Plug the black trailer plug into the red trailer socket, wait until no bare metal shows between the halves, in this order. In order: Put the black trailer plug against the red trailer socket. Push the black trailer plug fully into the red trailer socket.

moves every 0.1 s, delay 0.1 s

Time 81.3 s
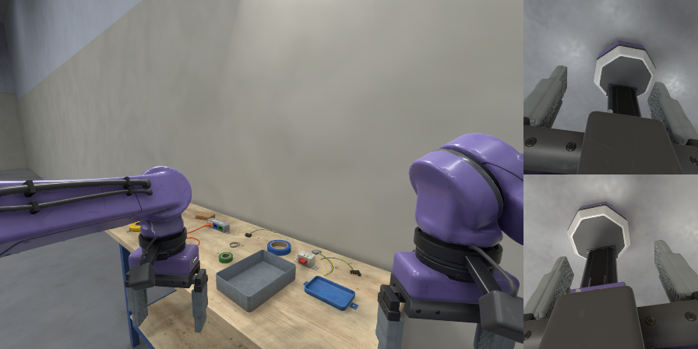C511 R548566304500600500599500489094e605538249 L460579335500600500599500489094e432519256 E506510

hold
E510507
E535525
E568549
E597570
E609579
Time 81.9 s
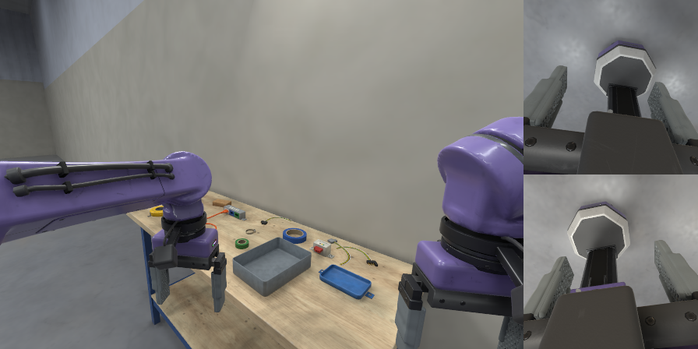C515 R556564298500600500598500479094e607536238 L472577339500600500598500479094e436517263 E512515

E601573
E572553
hold
hold
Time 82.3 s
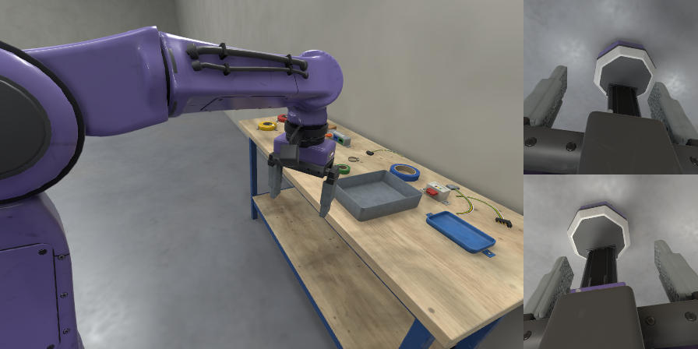C532 R581556271500600500581500442094e604528195 L520569341500600500581500442094e457509286 E536532

hold
hold
hold
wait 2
B500500497
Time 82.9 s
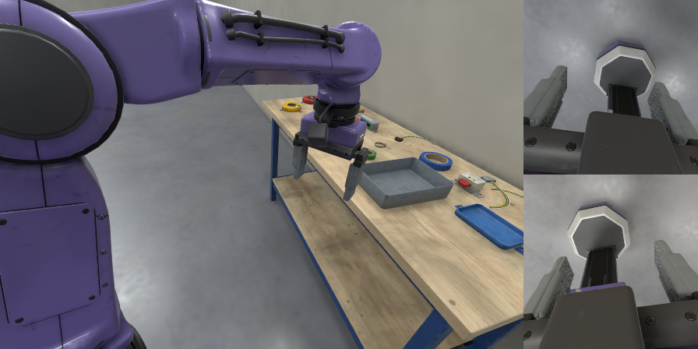C535 R584555266500600500578500437094e602527189 L527568340500600500578500437094e461508289 E539534

B500500489
B500500478
R501500499 B500500466
L502500499 B500500456
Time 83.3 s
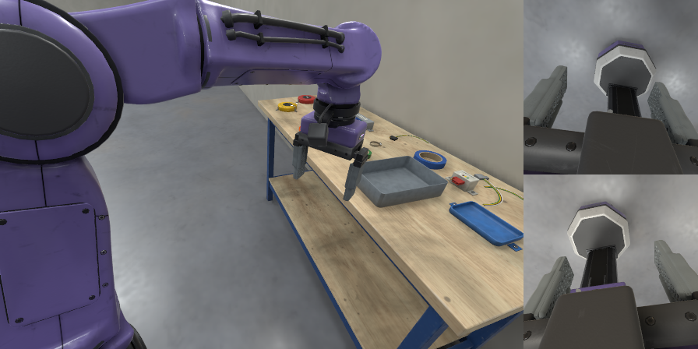C535 R584555266500600500578500437094e602527189 L527568340500600500578500437094e461508289 E539534

B500500447
B500500439
R500500499 B500500432
L501499499 B500500425
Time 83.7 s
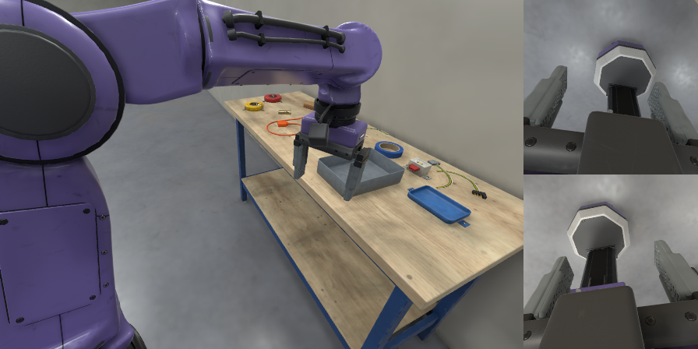C535 R584555266500600500578500437094e602527189 L527568340500600500578500437094e461508289 E539534

B500500420
B500500416
B500500414
R500500499 B500500413
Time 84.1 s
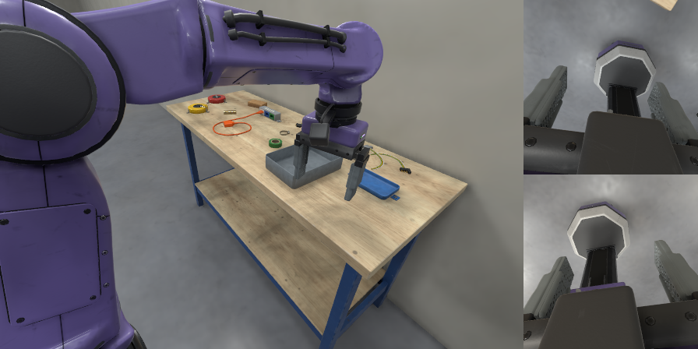C535 R584555266500600500578500437094e601527185 L528568340500600500578500437094e463508290 E539534

B500500413
B500500415
B500500419
B500500424
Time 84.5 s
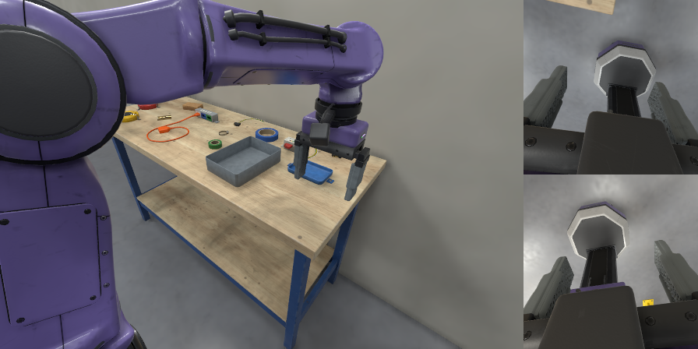C535 R584555266500600500578500437094e601527185 L528568340499600500578500437094e463508290 E539534

R499499500 B500500430
B500500437
L499500500 B500500445
R499500501 B500500454
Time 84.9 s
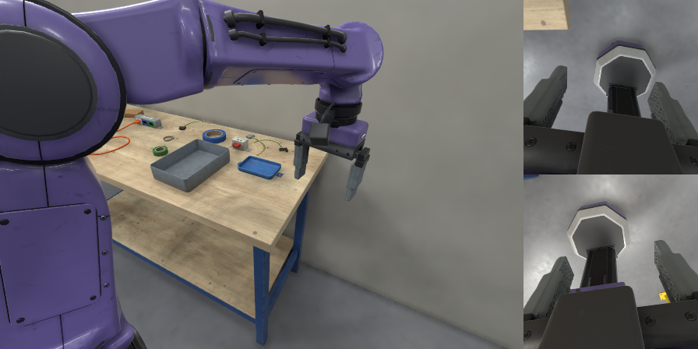C535 R584555266500600500578500437094e602527188 L528568340499600500578500437094e461508289 E539534

B500500464
L498500501 B500500475
B500500486
R499500501 B502500496
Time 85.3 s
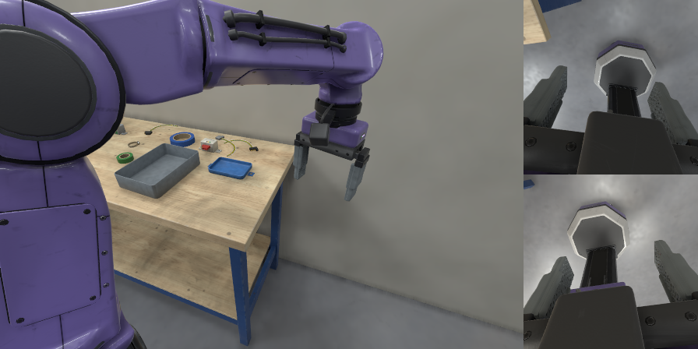C535 R584555266500600500578500437094e602527189 L528568340499600500578500437094e461508289 E539534

B507500503
B516500509
B527500515
R502501503 B537501521
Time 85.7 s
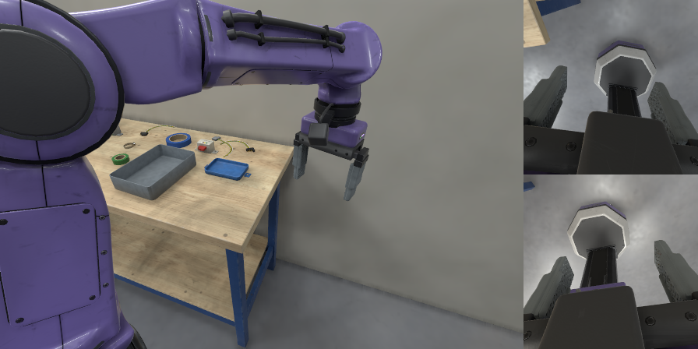C535 R584555266500600500578500437094e604527192 L528567340500600500578500437094e462508291 E539534

R502501504 L501502503 B545501525
B552501529
B559502531
R500500501 B565502536
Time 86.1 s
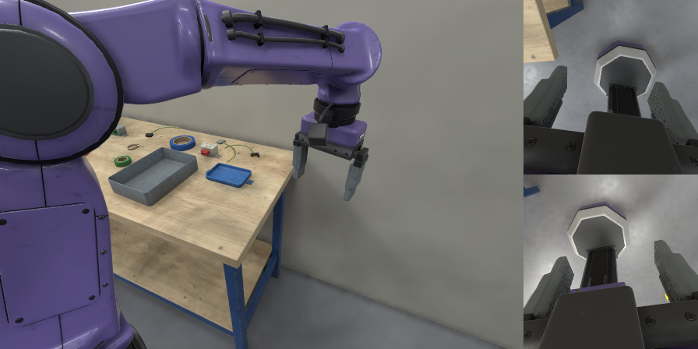C535 R584555266500600500578500437094e602527189 L527568340500600500578500437094e461508289 E539534

Re497497499 L500501502 B570502537
B573503538
B575503541
B575503540
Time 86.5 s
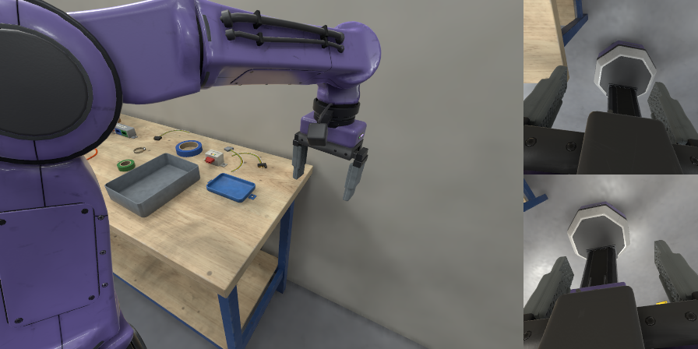C535 R584555267500600500578500437094e604526193 L527568340499600500578500437094e462508292 E539534

B574503538
B572503538
B569502536
B565502534
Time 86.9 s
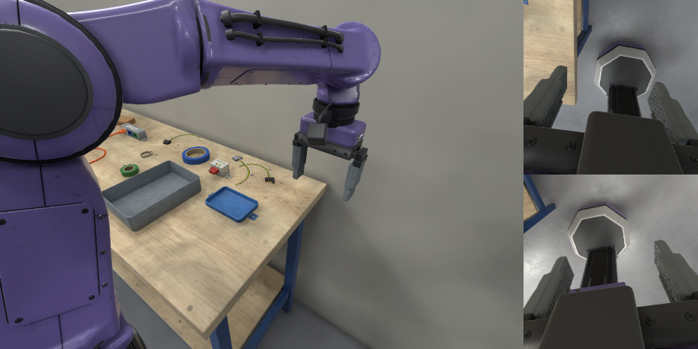C535 R584555267500600500578500437094e601526188 L527568340499600500578500437094e460508289 E539534

B559502532
B552502528
B543501522
B535501517
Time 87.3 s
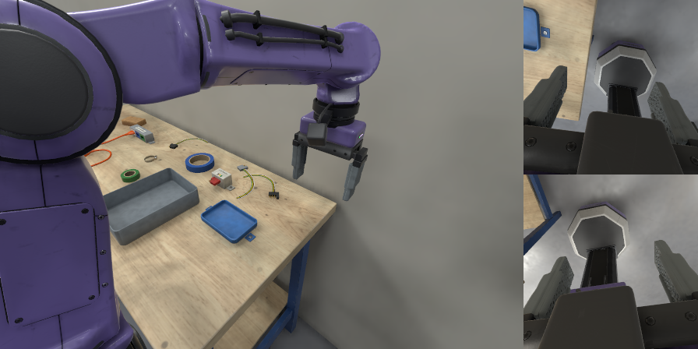C535 R584555266500600500578500437094e602526190 L527568340499600500578500437094e461508290 E539534

R499499497e503503501 L500498497 B526501513
B516501509
hold
hold
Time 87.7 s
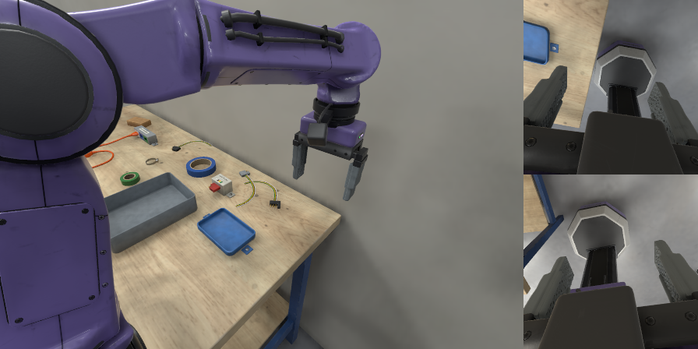C535 R584555266500600500578500437094e601526188 L527568340499600500578500437094e460508288 E539534

hold
hold
hold
hold
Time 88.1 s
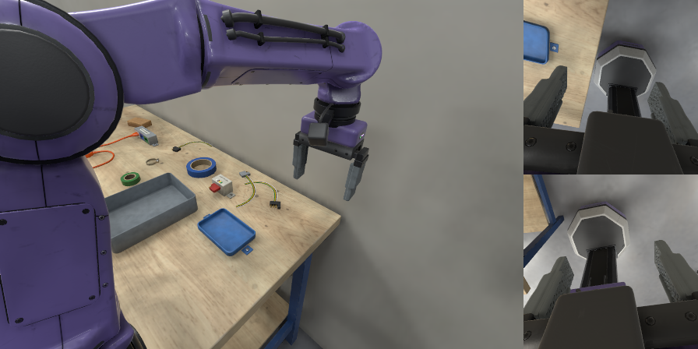C535 R584555266500600500578500437094e602527189 L527568340500600500578500437094e461508290 E539534

hold
hold
L495504513500498500464 B500500500
L491509529500495500500
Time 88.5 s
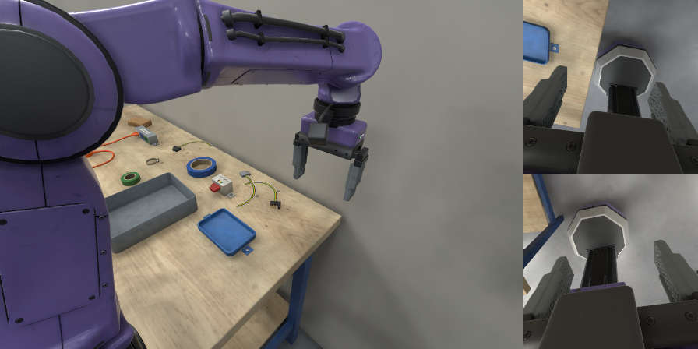C535 R584555266500600500578500437094e602527189 L527568340500600500578500437094e461508289 E539534

L484518550500489500500
L479525565500485500500
L476531574500481500500
L475536577501478500500
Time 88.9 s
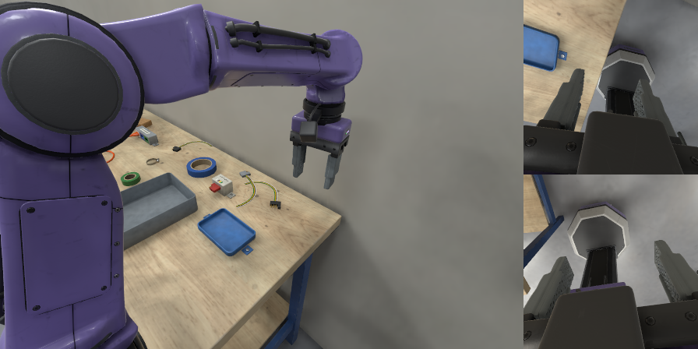C535 R584555266500600500578500437094e602527189 L524572351499600499583500444058e462510295 E539534

L475542576501477500500
L476547574501476500500
L477553570501476500500
L479559565501477500500
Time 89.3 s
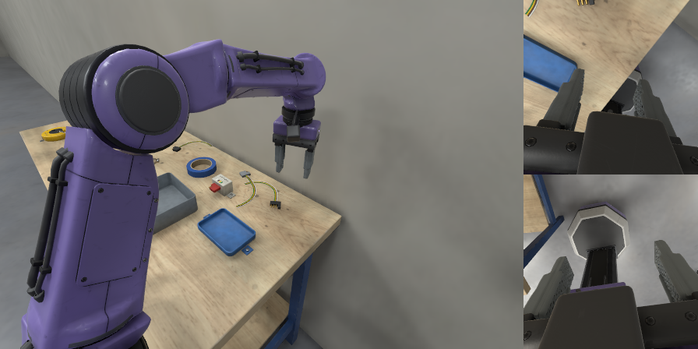C535 R584555266500600500578500437094e602527189 L517583374500600499593500464058e467518308 E539534

L482564555501480500500
L485566544502483500500
L490560530
L494551518
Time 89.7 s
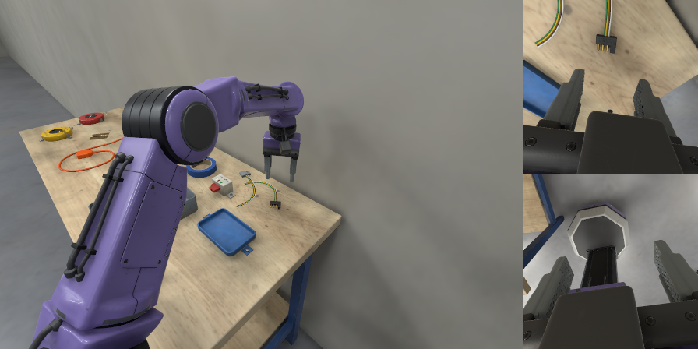C535 R584555266500600500578500437094e602527189 L510604393500600499599500487058e472532322 E539534

L497534509501497499500
hold
hold
L500502500
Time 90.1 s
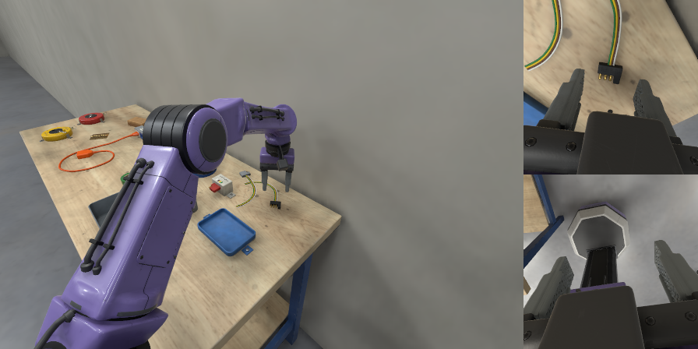C535 R584555266500600500578500437094e602527189 L509614396500600500600500491058e472536324 E539534

hold
hold
L501508500
L501517499
L501526499
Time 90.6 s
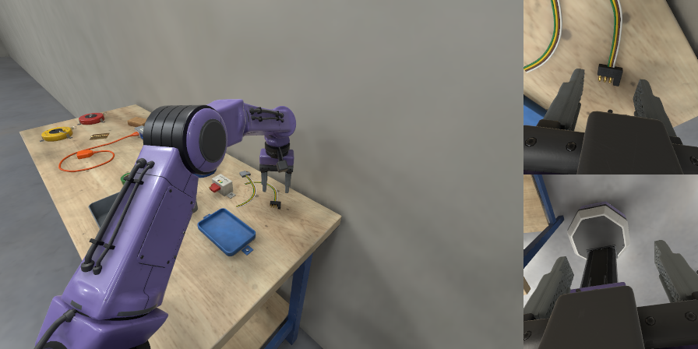C535 R584555266500600500578500437094e602527189 L509615396500600500600500491058e473536325 E539534

L500531499
L500529500
L500524500
L500516500
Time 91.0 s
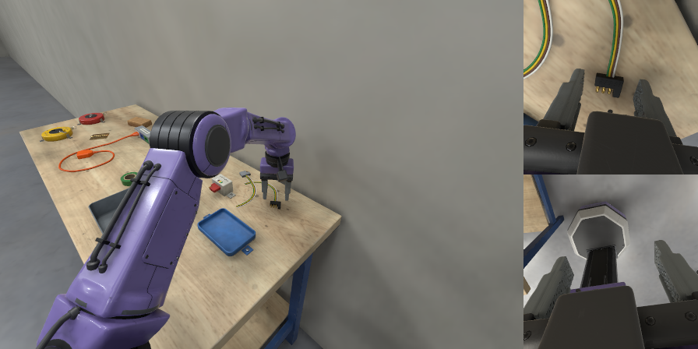C535 R584555266500600500578500437094e602527189 L509623396500600500600500491058e474538326 E539534

hold
L500504500
hold
hold
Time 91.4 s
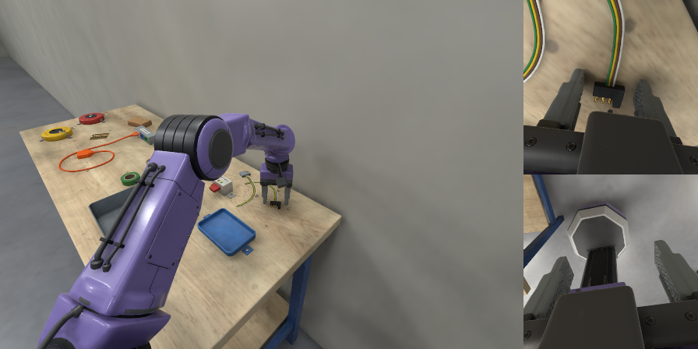C535 R584555266500600500578500437094e602527189 L509627396500600500600500491058e474540327 E539534

L500500500500500500460
L500500500500500500460
L500500500500500500460
L500500500500500500490
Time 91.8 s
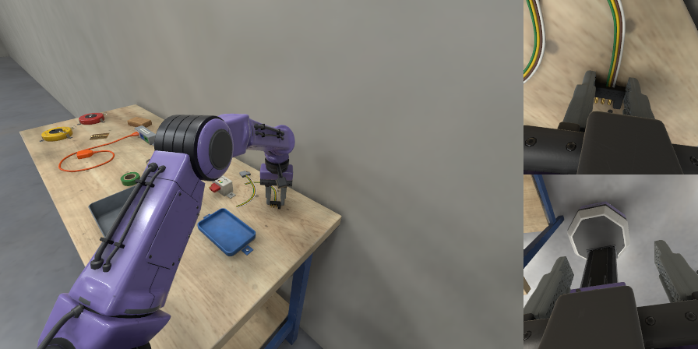C535 R584555266500600500578500437094e602527189 L509627396500600500600500491035e474540327 E539534

L500500500500500500490
L500500500500500500490
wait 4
L499485499
L498467498
L496443497e488477488
L493426496500497500500e486473485
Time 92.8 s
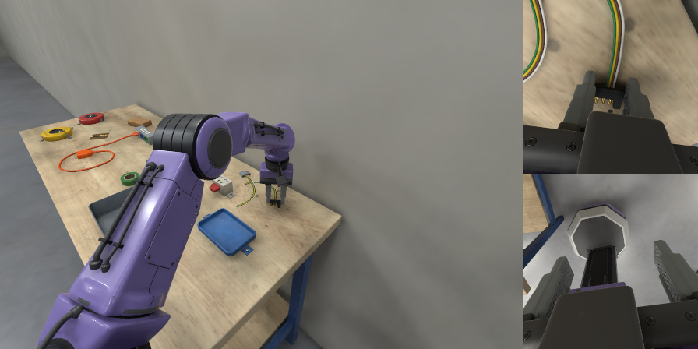C535 R584555266500600500578500437094e602527189 L509625396500600500600500491034e474538326 E539534

L488421495500485500500e486472482
L481424496500470500500
L472436496499457501500
L464448497499449500500
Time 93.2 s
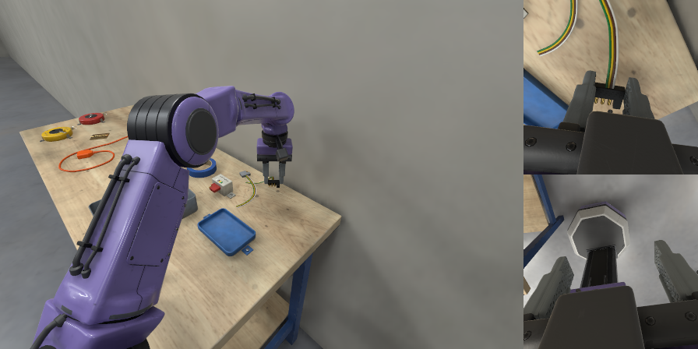C535 R584555266500600500578500437094e602527189 L506603395501600501600499502034e470530321 E539534

L457462498499445500500
L452473500499443500500
L450482501500443500500
L449489502500443500500
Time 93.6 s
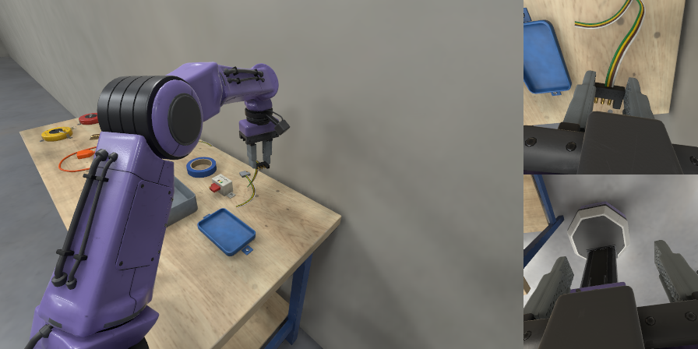C535 R584555266500600500578500437094e602527189 L493588394500600500580499560034e466523315 E539534

L449495502500443500500
L449499503500443500500
L449504503500443500500
L448508504500443500500
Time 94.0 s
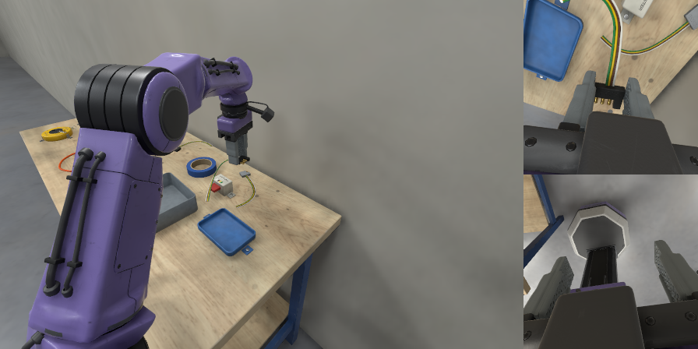C535 R584555266500600500578500437094e602527189 L478586395500600500533499595034e463521312 E539534

L448513504500443500500
L448519504499444500500
L450529504499444500500
L454538505500447500500
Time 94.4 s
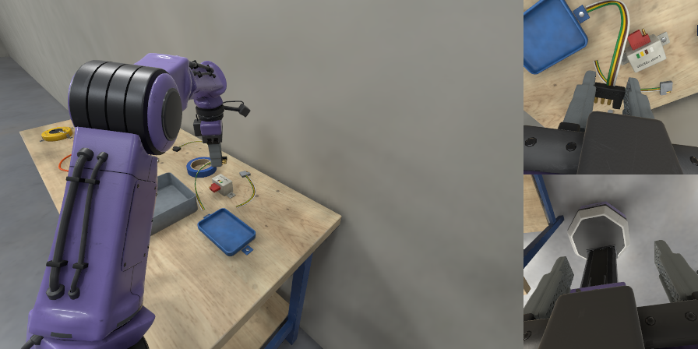C535 R584555266500600500578500437094e602527189 L464590396500600500481500598034e463521313 E539534

L462551504500456501500
L473559503500467501500
L483559502500480501500
L491551501
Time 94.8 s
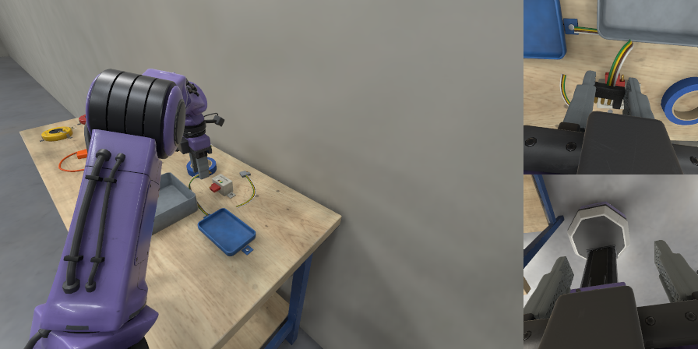C535 R584555266500600500578500437094e602527189 L451605397500600500434500575034e463526319 E539534

L496535500
hold
hold
hold
